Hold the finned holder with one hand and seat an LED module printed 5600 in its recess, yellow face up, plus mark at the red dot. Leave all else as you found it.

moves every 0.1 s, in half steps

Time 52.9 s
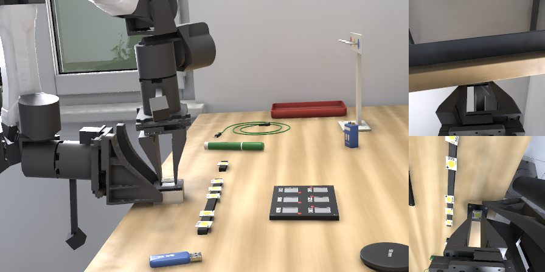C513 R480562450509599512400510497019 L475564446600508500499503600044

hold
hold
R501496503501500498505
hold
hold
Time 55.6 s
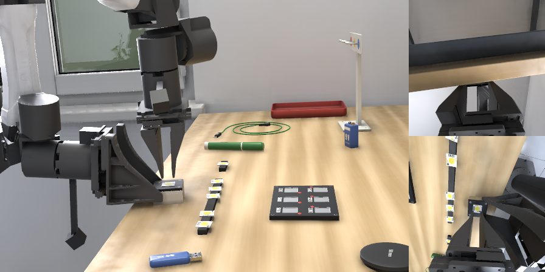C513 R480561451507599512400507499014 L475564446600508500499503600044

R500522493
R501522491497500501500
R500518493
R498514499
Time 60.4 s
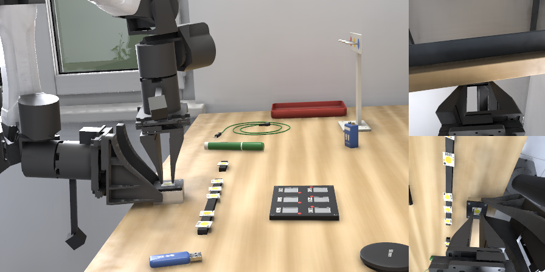C513 R479562452508599512400508499014 L475564446600508500499503600044

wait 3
R496498507
R498492503500500500500
R502484501
R510474499 L498502499500500500520
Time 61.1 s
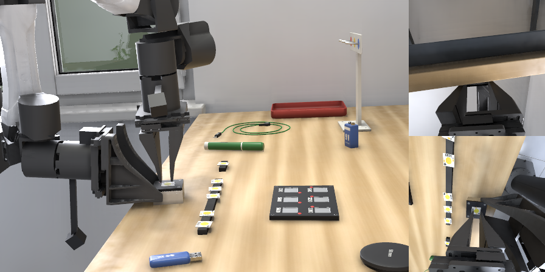C513 R480561451507599511400507500014 L475564446600508500499503600044

R516472494
R524472477502500501500
R529470452
R530464431
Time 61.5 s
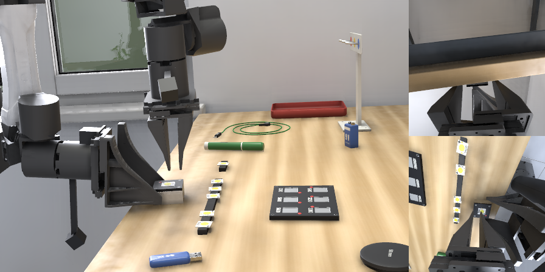C513 R484555445507599512400507499014 L475564446600508500499503600064

R528464413503500499500
R524466401
R521470397504500500500 L502500501500500504500
R522472395504500500540 L504496500501500510500
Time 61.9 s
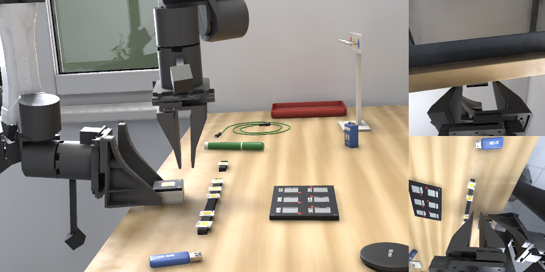C513 R490550425506599513400506500014 L476564446600510501499503600064

R520472396503500502540 L505490496501502517500
R521470397502500501540 L509486497499500523500
R521468402503500499537 L511486498499500531500
R520468410 L511490498500502533500
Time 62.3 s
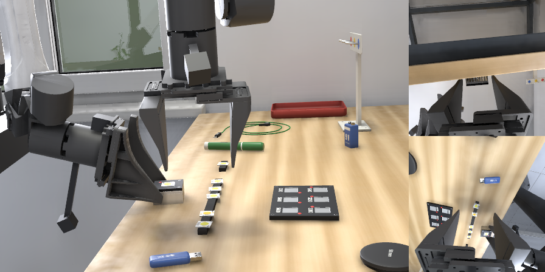C513 R494545405506599514400506500075 L477563445596528500500502600064

R513474432 L509490497500502533500
R508480455502500501500 L508492498500500533500
R505486474 L508492498500500536500
R504488491 L509492497500502536500
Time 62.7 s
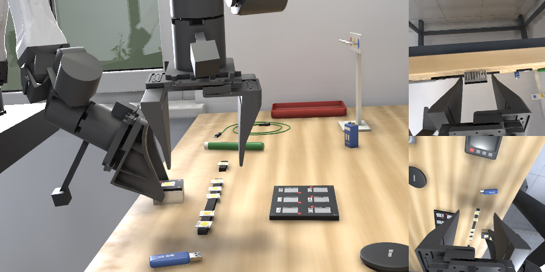C513 R496543396505599515400505500075 L478563445587550499501501600064

L508498498502502537500
L507506500502500537500
L507506500500500536500
L509506501500500536500
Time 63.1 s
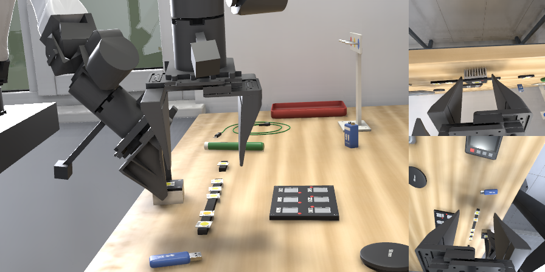C513 R496543396505599514400505500075 L480563445572570498502501600064

L508508503503500535500
L504512505504500534500
L500510504504500527500
L498508503502498518500
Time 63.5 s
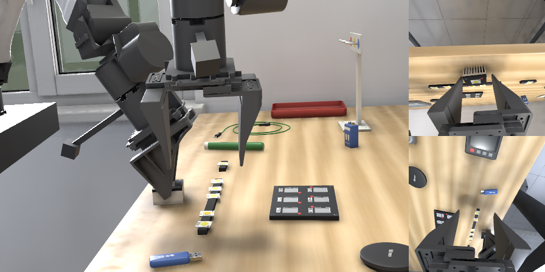C513 R496543396505599514400505500075 L481564445557582499502499600064

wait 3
L501504503
hold
L499504502501500503500
hold
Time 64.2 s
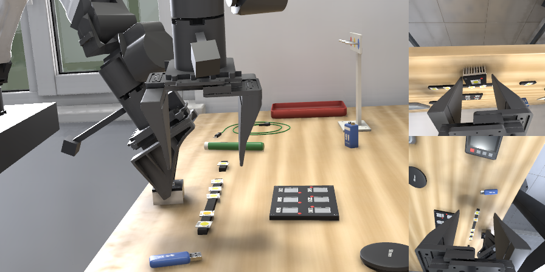C513 R496543396505599514400505500075 L481564445555584500502499600064

hold
L501506503500500500460
L501506503499500502460
L499506502501500503460
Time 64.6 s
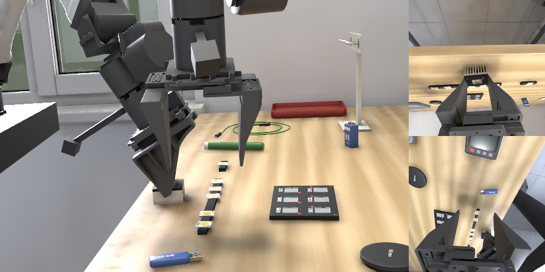C513 R496543396505599514400505500075 L481564445555584499502500600044

L498506503501500503490
L500502504502500501490
L501494503500500500490
L503482502
L503466502
L508452503
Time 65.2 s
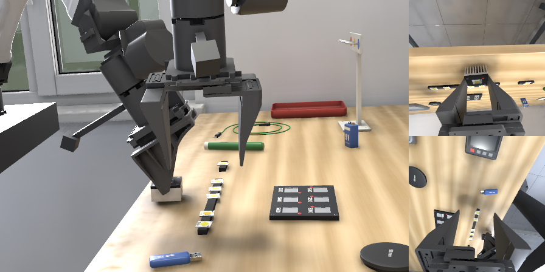C513 R496543396505599514400505500075 L480562446553585501502498600044

L522444507498502496500
L535444516496504495500
L551460531496504495500
L562478545499506497500
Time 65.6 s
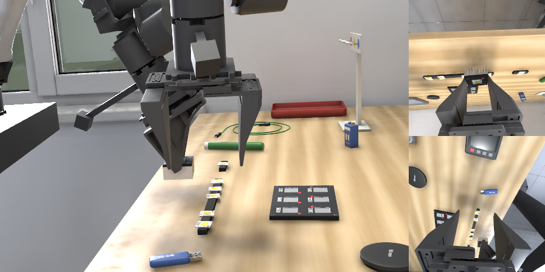C513 R496543396505599514400505500075 L486556451554584499504498600044

L572486554499506497500
L577486557499506497500
L578494560498508499500
L576500563500508500500
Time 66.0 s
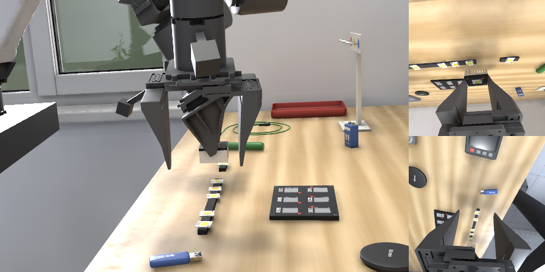C513 R496543396505599514400505500075 L501555464554584497509498600044

L576502566502508501500
L577498564502506501500
L576498563500506500500
L571502560501506498500
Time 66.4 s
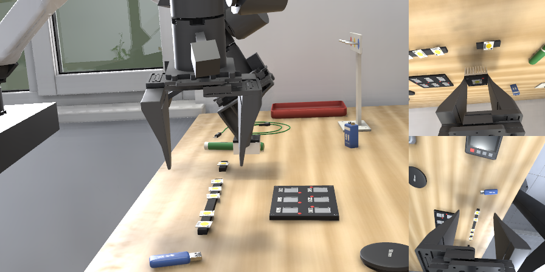C513 R496543396505599514400505500075 L515555477553585495514497599044

L559510552501506498500
L549520539500506500500
L532526523
L521526511
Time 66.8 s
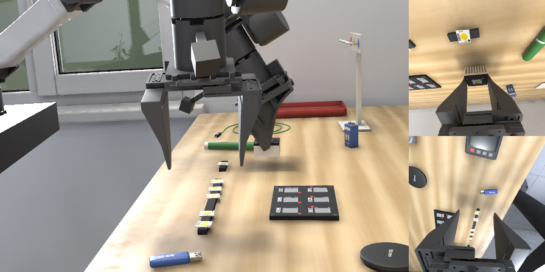C513 R496543396505599514400505500075 L523560484553585494517496599044

L512520508
L504514500
L504506498
hold
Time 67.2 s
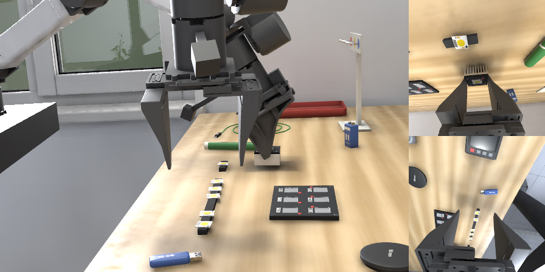C513 R496543396505599514400505500075 L523563484552585495517496599044

L506498502
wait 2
L506500494498502496500
L508504491499504494500
L510506495499504494500
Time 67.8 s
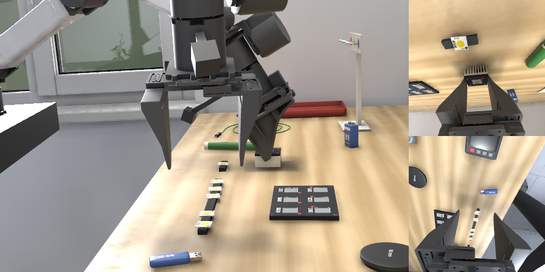C513 R496543396505599514400505500075 L523564484553585494518496598044

L510506492
L507504493498502496500
hold
hold
hold
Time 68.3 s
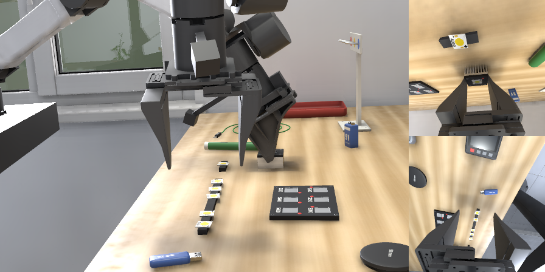C513 R496543396505599514400505500075 L524564483554584493518496598044

L500504496498502499526
hold
hold
hold
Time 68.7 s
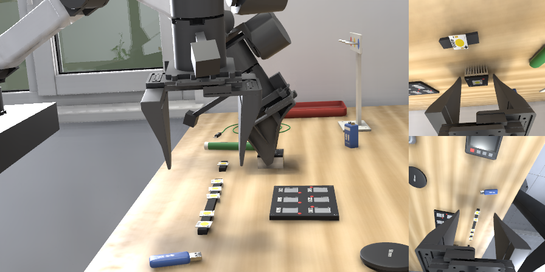C513 R496543396505599514400505500075 L524565483554584493518497598070

L499494497
L498480499500500500500
L491464499500498500500
L486446503500498500500
L481430504
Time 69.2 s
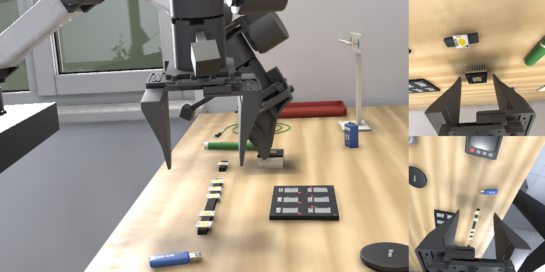C513 R496543396505599514400505500075 L522561484553584494517496598070

L474418507500498500500
L464414508
L459414509
L460428510
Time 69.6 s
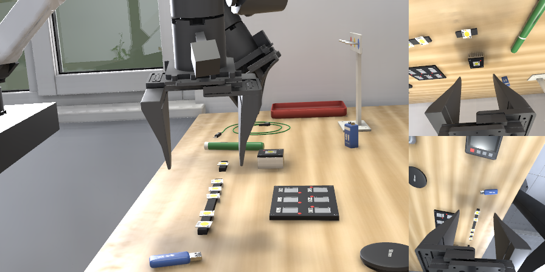C513 R496543396505599514400505500075 L516544485554584494517497599070

L468446508
L481468504
L489484502500500500500
hold
